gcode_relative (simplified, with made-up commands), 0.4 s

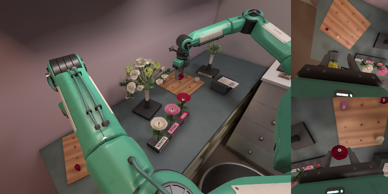R 632 -223 164, 1 0 -100, -17 -99 0, 52. L 708 385 284, 1 -1 -100, -7 -100 1, 53. Base. Camera 350 553 687, 44 -62 -65, -83 -56 -3

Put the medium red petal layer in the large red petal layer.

T1 G91 G1 X-47.9 Y64.5 Z43.1 A-0.1 B0.3 C1.7 S48.5
